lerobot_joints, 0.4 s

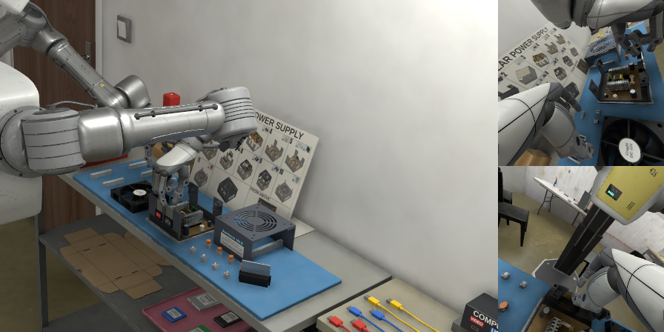R joints 89 27 -107 68 -40 88 49, 517 -24 113, -9 -5 -99, -99 8 9, 6, tips 16 35 134, 17 66 135, 7 48 79, -11 43 71. L joints 83 64 -105 113 60 -23 35, 636 167 110, 0 0 -100, -63 78 0, 46, tips 12 -8 134, 16 -93 135, 7 -47 80, -11 -44 71. Torso joints 782. Base. Camera -435 -1270 922, 64 65 -41, 74 -67 9
{"right_j1.pos": 89.4, "right_j2.pos": 26.6, "right_j3.pos": -107.2, "right_j4.pos": 67.7, "right_j5.pos": -40.4, "right_j6.pos": 87.7, "right_j7.pos": 49.0, "right_grip.pos": 5, "right_thumb_x.pos": 16.0, "right_thumb_y.pos": 35.2, "right_thumb_z.pos": 134.4, "right_index_x.pos": 16.7, "right_index_y.pos": 66.0, "right_index_z.pos": 135.3, "right_middle_x.pos": 7.0, "right_middle_y.pos": 48.0, "right_middle_z.pos": 78.8, "right_ring_x.pos": -11.0, "right_ring_y.pos": 43.4, "right_ring_z.pos": 71.3, "left_j1.pos": 83.2, "left_j2.pos": 63.6, "left_j3.pos": -105.1, "left_j4.pos": 113.2, "left_j5.pos": 60.4, "left_j6.pos": -23.3, "left_j7.pos": 34.8, "left_grip.pos": 44, "left_thumb_x.pos": 11.7, "left_thumb_y.pos": -8.3, "left_thumb_z.pos": 133.9, "left_index_x.pos": 16.4, "left_index_y.pos": -93.2, "left_index_z.pos": 135.4, "left_middle_x.pos": 6.7, "left_middle_y.pos": -47.3, "left_middle_z.pos": 80.3, "left_ring_x.pos": -10.7, "left_ring_y.pos": -43.6, "left_ring_z.pos": 71.3, "t1.pos": 781.8, "forward.pos": 0.0, "left.pos": 0.0, "turn_left.pos": 0.0}

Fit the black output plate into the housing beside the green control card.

{"right_j1.pos": 90.9, "right_j2.pos": 27.7, "right_j3.pos": -106.4, "right_j4.pos": 68.9, "right_j5.pos": -39.7, "right_j6.pos": 88.9, "right_j7.pos": 49.9, "right_grip.pos": 5, "right_thumb_x.pos": 15.8, "right_thumb_y.pos": 35.2, "right_thumb_z.pos": 134.3, "right_index_x.pos": 16.3, "right_index_y.pos": 65.7, "right_index_z.pos": 135.2, "right_middle_x.pos": 7.0, "right_middle_y.pos": 47.0, "right_middle_z.pos": 79.8, "right_ring_x.pos": -11.0, "right_ring_y.pos": 43.3, "right_ring_z.pos": 70.7, "left_j1.pos": 83.2, "left_j2.pos": 63.6, "left_j3.pos": -105.2, "left_j4.pos": 113.1, "left_j5.pos": 60.5, "left_j6.pos": -23.2, "left_j7.pos": 34.7, "left_grip.pos": 44, "left_thumb_x.pos": 11.4, "left_thumb_y.pos": -8.1, "left_thumb_z.pos": 133.8, "left_index_x.pos": 16.8, "left_index_y.pos": -93.2, "left_index_z.pos": 135.4, "left_middle_x.pos": 6.8, "left_middle_y.pos": -47.3, "left_middle_z.pos": 80.4, "left_ring_x.pos": -10.8, "left_ring_y.pos": -43.7, "left_ring_z.pos": 70.5, "t1.pos": 781.8, "forward.pos": 0.0, "left.pos": 0.0, "turn_left.pos": 0.0}
